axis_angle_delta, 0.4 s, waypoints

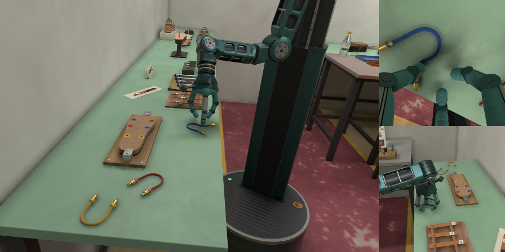R 350 -205 25, 0 0 -100, -87 -50 0, 41, tips 0 -38 156, 21 12 153, -21 12 153. Base. Camera 1186 182 458, -78 -41 -46, -49 87 6

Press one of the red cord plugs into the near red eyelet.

position: 0.0 0.0 0.3; rotation: -0.51 0.82 0.25 0.1; gripper: 3.3; thumb: 0.0 1.3 -0.3; index: 0.0 0.0 0.0; middle: 0.0 0.0 0.0
base: 0.0 0.0 0.0
